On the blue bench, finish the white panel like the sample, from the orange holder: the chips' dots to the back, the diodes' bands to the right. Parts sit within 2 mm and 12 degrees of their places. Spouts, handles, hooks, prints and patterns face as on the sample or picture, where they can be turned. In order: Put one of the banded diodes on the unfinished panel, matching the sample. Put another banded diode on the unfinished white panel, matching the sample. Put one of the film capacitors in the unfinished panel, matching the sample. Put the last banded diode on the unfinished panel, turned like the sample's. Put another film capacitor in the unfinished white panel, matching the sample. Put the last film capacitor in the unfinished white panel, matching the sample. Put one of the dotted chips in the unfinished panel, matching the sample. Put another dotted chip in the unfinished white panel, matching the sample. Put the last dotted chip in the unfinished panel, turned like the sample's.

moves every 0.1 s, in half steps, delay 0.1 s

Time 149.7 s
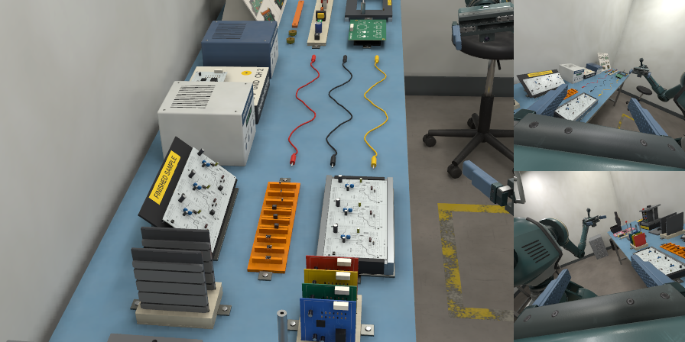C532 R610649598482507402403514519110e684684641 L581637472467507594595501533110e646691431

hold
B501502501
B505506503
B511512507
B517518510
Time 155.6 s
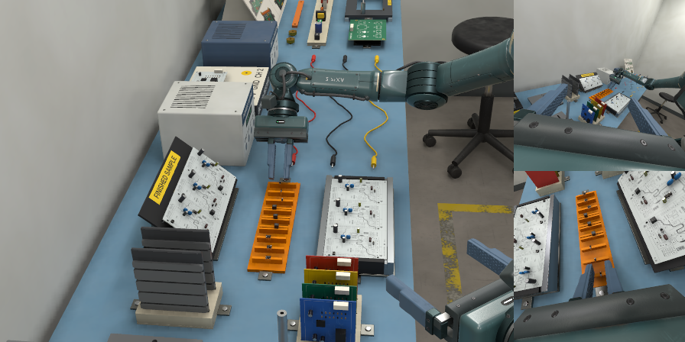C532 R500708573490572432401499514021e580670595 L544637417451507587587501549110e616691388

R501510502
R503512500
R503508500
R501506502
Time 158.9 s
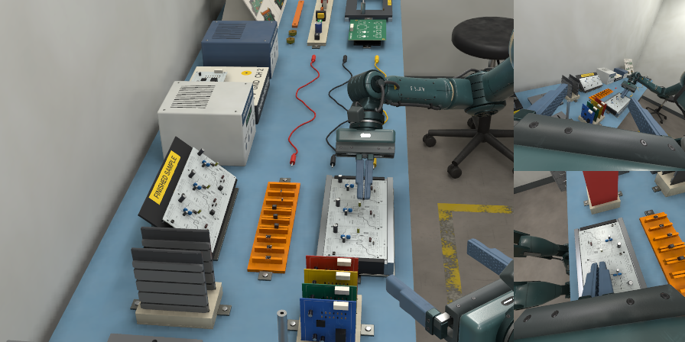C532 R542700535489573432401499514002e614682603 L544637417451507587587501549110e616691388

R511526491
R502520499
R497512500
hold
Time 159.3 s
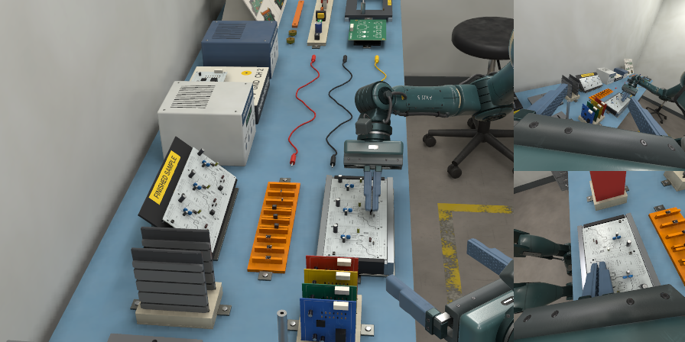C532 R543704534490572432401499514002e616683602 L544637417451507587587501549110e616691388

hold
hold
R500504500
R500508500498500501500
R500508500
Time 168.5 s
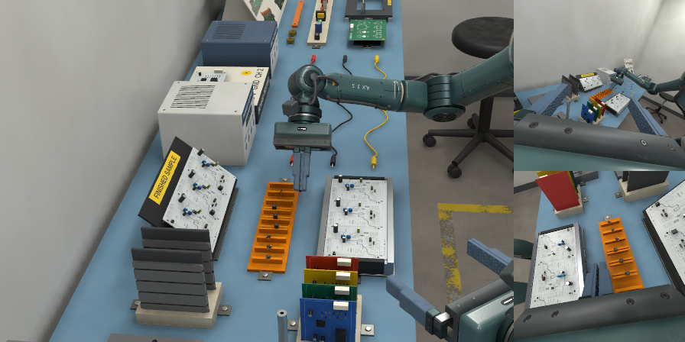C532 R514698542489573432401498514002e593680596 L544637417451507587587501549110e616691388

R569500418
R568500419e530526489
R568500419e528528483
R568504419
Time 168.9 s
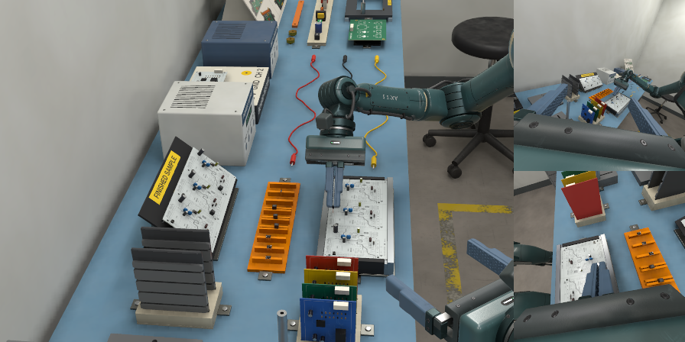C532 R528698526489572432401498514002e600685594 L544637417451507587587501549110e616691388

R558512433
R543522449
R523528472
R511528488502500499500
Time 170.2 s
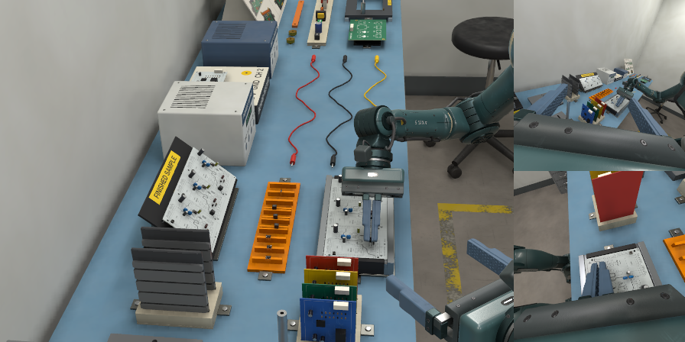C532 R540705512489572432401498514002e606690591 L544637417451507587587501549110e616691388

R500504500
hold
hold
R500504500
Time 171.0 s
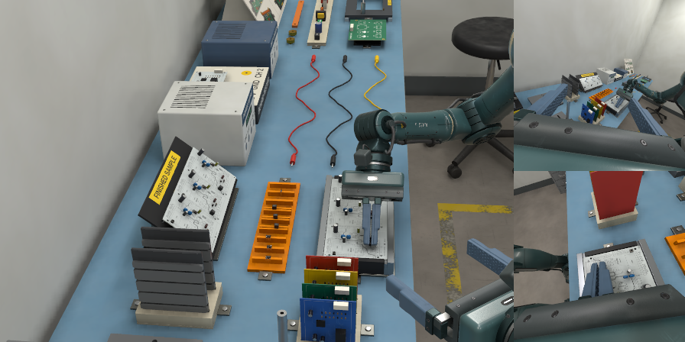C532 R540707512489572432401498514002e607690591 L544637417451507587587501549110e616691388

R500504500
hold
hold
R500502500500500500519
hold
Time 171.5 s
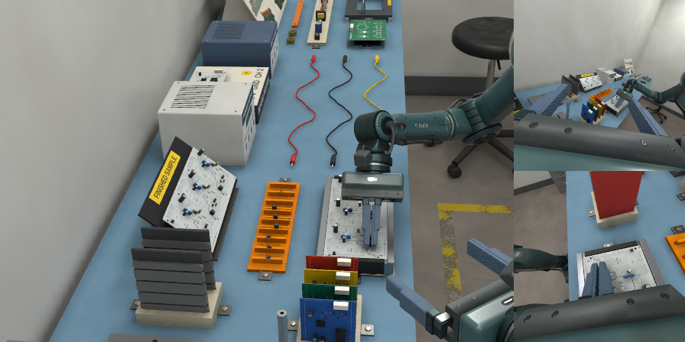C532 R540708512489572431401498514003e607690591 L544637417451507587587501549110e616691388

hold
hold
hold
hold
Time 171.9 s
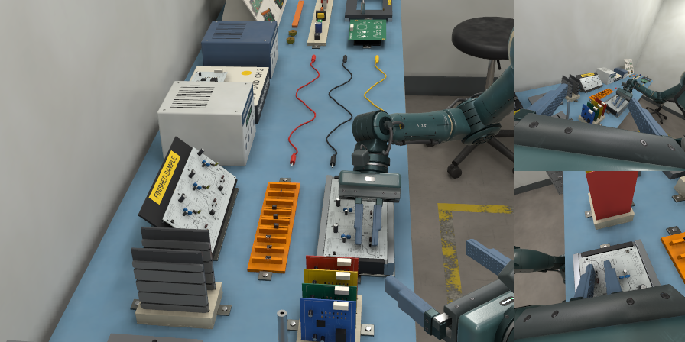C532 R538707513487572432401496515018e607690591 L544637417451507587587501549110e616691388

R511500498
R513496499
R513486499
R510472499
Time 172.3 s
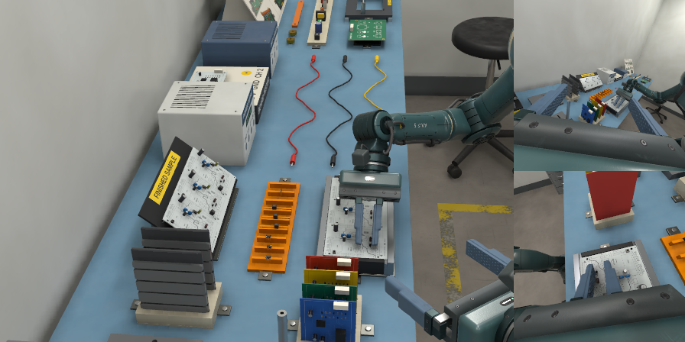C532 R539707513488572431401497515021e606690591 L544637417451507587587501549110e616691388

R492466509
R467472523
R444482539
R426492552e458484497
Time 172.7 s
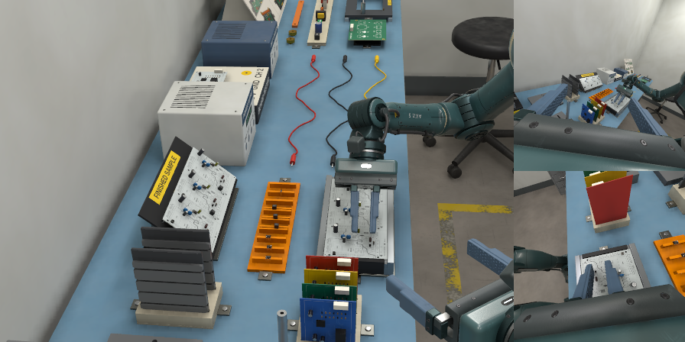C532 R534701517489572431401498514021e601687592 L544637417451507587587501549110e616691388

R417498560e454484493
R414500559
R414500559
R412504561
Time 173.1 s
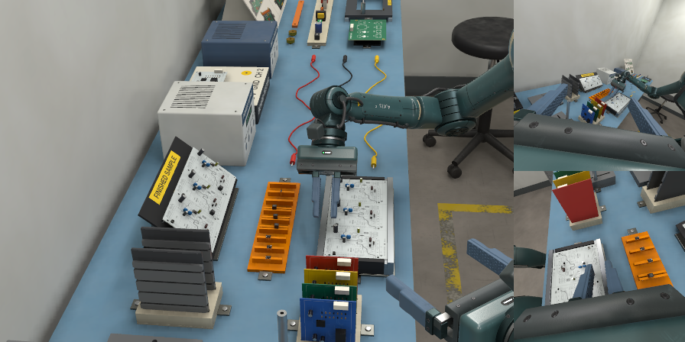C532 R516700529489572431401498514021e591683591 L544637417451507587587501549110e616691388

R417510560
R420518557
R435524547
R457528530
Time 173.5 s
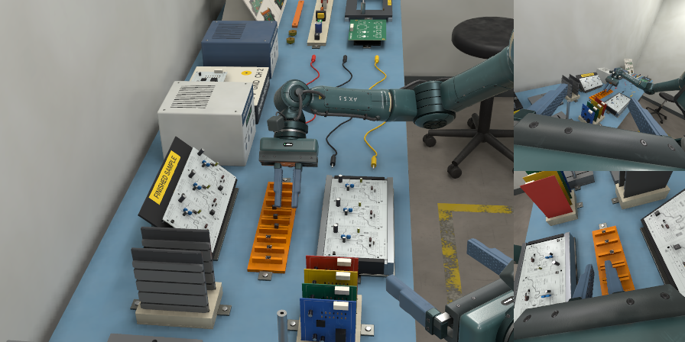C532 R500703540489572431401499514021e580677588 L544637417451507587587501549110e616691388

R481526514
R494518505
R498508501
R500504500502500499500
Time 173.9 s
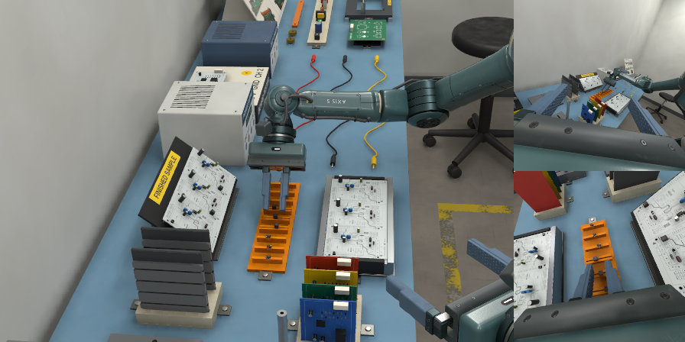C532 R497707542489572432401498514021e578676587 L544637417451507587587501549110e616691388

hold
hold
R502506499
R502512499
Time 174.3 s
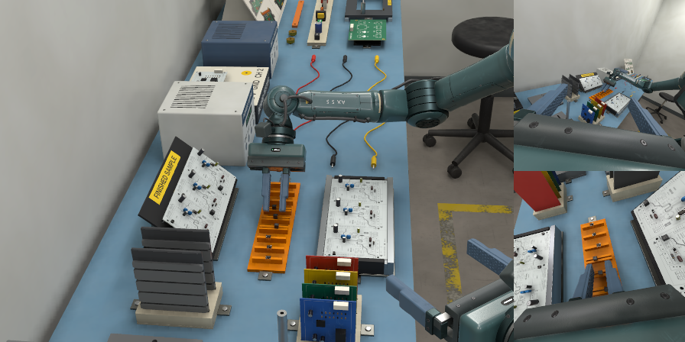C532 R497707542489573432401499514021e578676586 L544637417451507587587501549110e616691388

R502514499
R500510500
R501508502
R501506502
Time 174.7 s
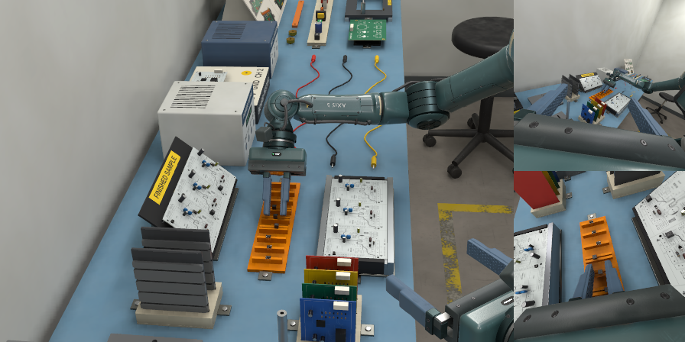C532 R497710542490573432401499514021e579677586 L544637417451507587587501549110e616691388

hold
hold
hold
R500500500500500500479
hold
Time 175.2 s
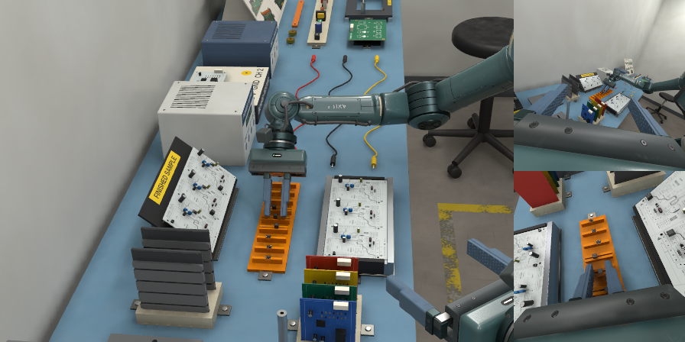C532 R497710542490573432401499514016e579677586 L544637417451507587587501549110e616691388

hold
hold
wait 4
R500496500
R500490500
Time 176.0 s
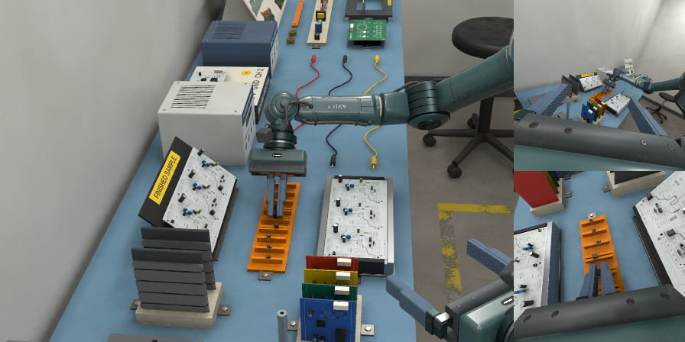C532 R497710542490573432401499514008e579677586 L544637417451507587587501549110e616691388

R504476499
R512464495e508502506
R536456487
R564458479
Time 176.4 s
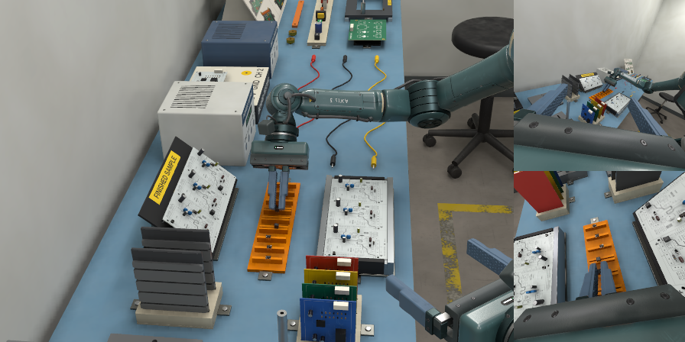C532 R501704541489573432401498514008e581677588 L544637417451507587587501549110e616691388

R585466473
R597478468
R600490466
R599498467e572520522
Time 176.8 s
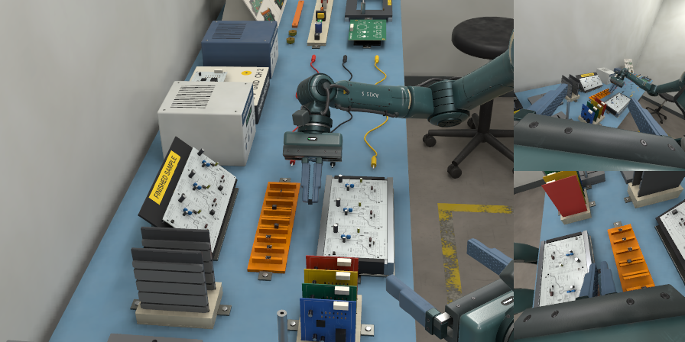C532 R520699535489573432401498515008e595681596 L544637417451507587587501549110e616691388

R599502467e572518519
R594504468e570512519
R578512474e561508515
R558520481
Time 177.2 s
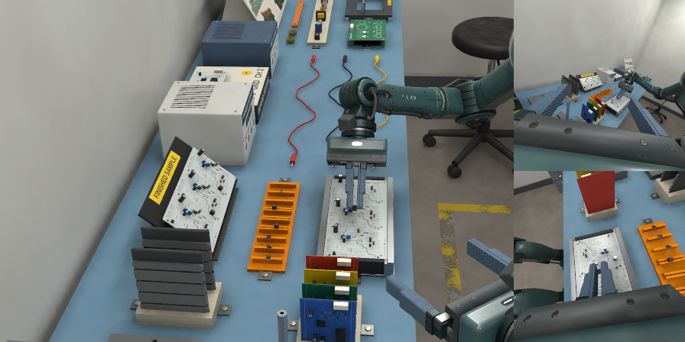C532 R539700529489572432401498514008e609684600 L544637417451507587587501549110e616691388

R532526488
R513526497500500500500
R503520500
R500512500
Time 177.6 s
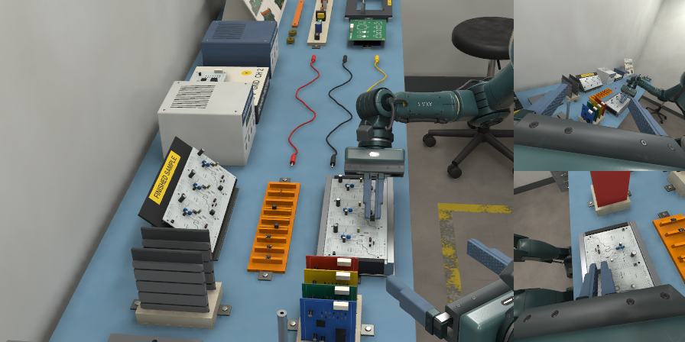C532 R543705528489572432401498514008e614685600 L544637417451507587587501549110e616691388

hold
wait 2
R500502500
R500506500
R500508500
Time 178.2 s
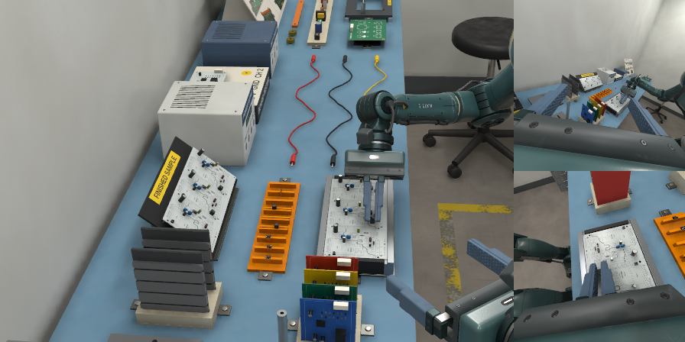C532 R543706527489572432401498514008e614685600 L544637417451507587587501549110e616691388

R501506502
R501504502
R500502500
hold
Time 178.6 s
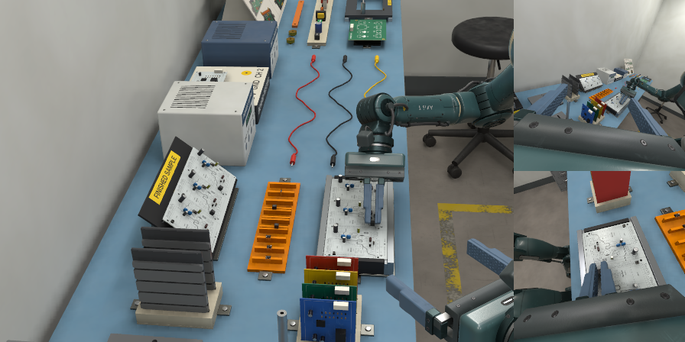C532 R543707528489572432401498514008e615685600 L544637417451507587587501549110e616691388

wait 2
R500502500
R500504500
R500504500
hold
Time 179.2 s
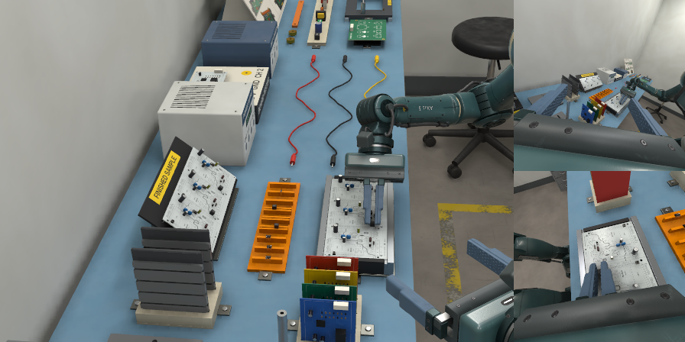C532 R543707527489572432401498514008e615685599 L544637417451507587587501549110e616691388

hold
R500502500500500500514
hold
hold
hold
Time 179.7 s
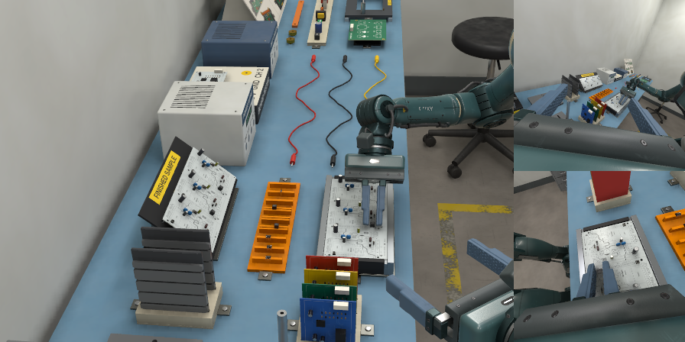C532 R543708527489572432401498514022e615686599 L544637417451507587587501549110e616691388

R500498500
R500496500
R498490501
R498480501
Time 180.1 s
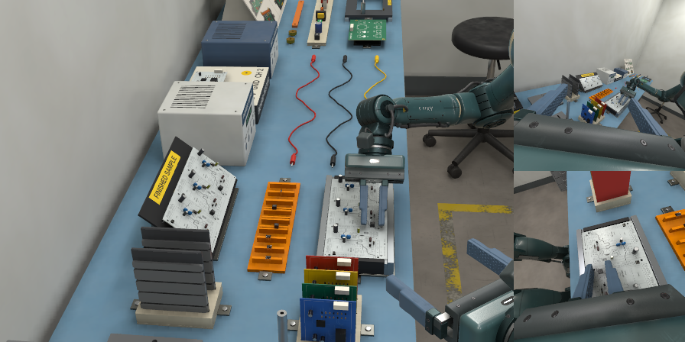C532 R543707527489572432401499514022e615685600 L544637417451507587587501549110e616691388

R495470504503500500500
R482472519511500498500
R465478536519500497500
R448488553527500495500
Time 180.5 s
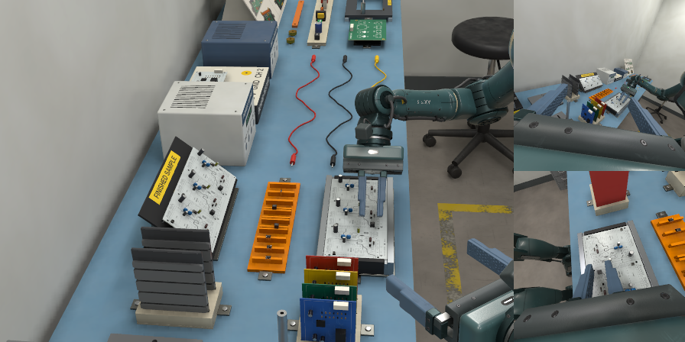C532 R540702530489576436401498514022e608682601 L544637417451507587587501549110e616691388

R438496565534500494500
R431500573537500494500e427470495
R431500573537500494500e430470490
R431502573537500494500e431466488
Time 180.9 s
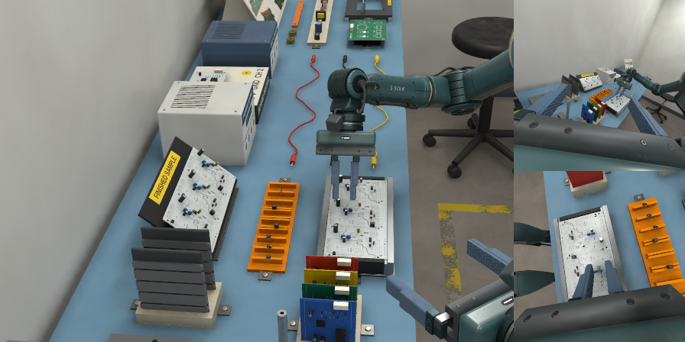C532 R527701544493589455401499514022e594676600 L544637417451507587587501549110e616691388

R431502573537500494500e433464484
R430510572537500494500
R432518571539500495500
R436528567537500494500
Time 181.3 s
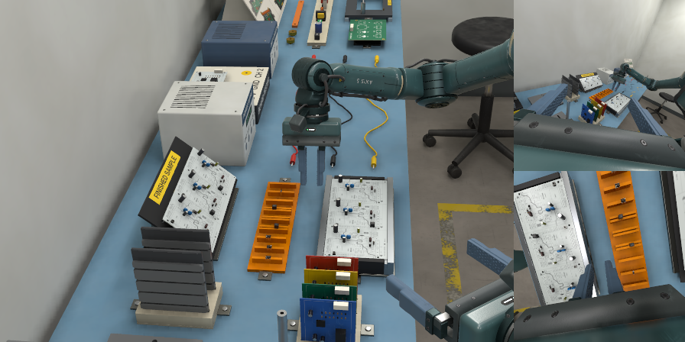C532 R513702559497598481401499514022e581669596 L544637417451507587587501549110e616691388

R442534561533500495500
R460536543523500499500
R477532523513500499500
R491522508506500500500
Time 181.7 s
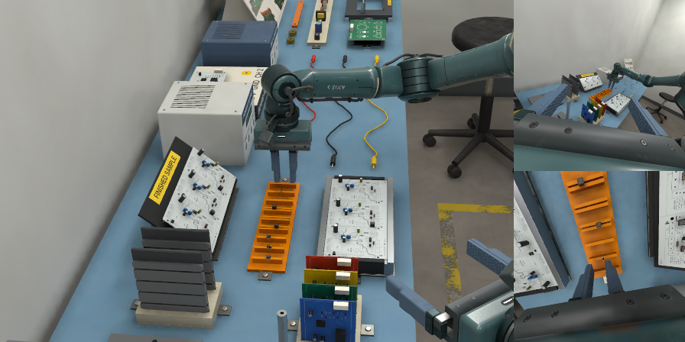C532 R502708570500600501401499514022e574665592 L544637417451507587587501549110e616691388

R497512503
hold
hold
hold
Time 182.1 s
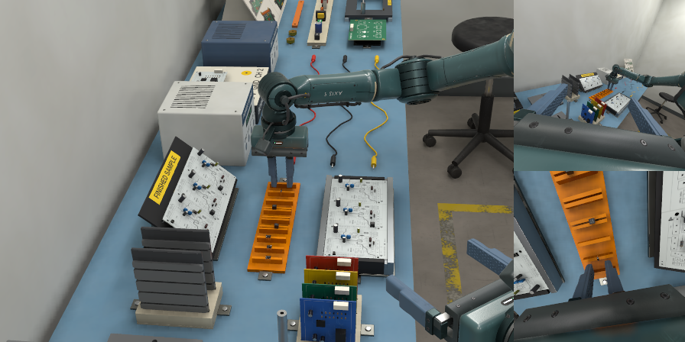C532 R502710571499600503401499514022e574665592 L544637417451507587587501549110e616691388

R500504497
R500508497
R497510497
R497508497
R499504498
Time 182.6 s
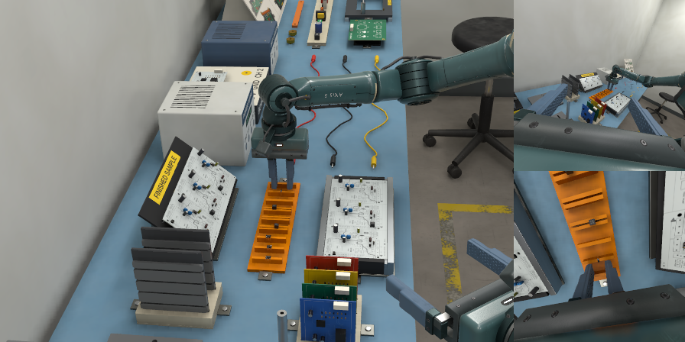C532 R501712570499600503401499514022e574666591 L544637417451507587587501549110e616691388

R500504500
hold
hold
R501502502500500500479
hold
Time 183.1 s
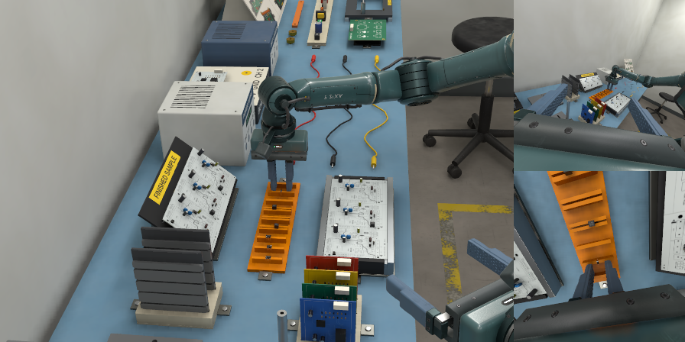C532 R501712570499600503401499514021e574666591 L544637417451507587587501549110e616691388

hold
hold
hold
hold
